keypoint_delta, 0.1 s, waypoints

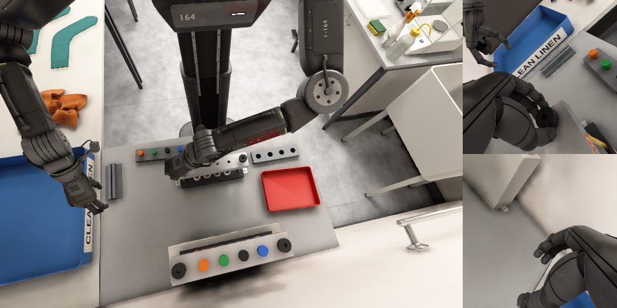R -337 642 103, 0 100 0, 38 0 -93, 49, tips 13 8 105, 20 70 106, 6 69 106, -8 34 55, -18 33 50. L -120 656 196, 0 100 0, 97 0 23, 20, tips 13 -23 104, 20 -58 106, 5 -52 105, -9 -36 47, -18 -35 43. Base. Camera 829, 7 93 36, 100 -8 0

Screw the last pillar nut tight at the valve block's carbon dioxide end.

R531517550506500487495500510t500507500i500494500m500495500r500500500l500500500 L500490503505499501496499500t500501500i500498500m500498500r501501500l501501501 B500500500
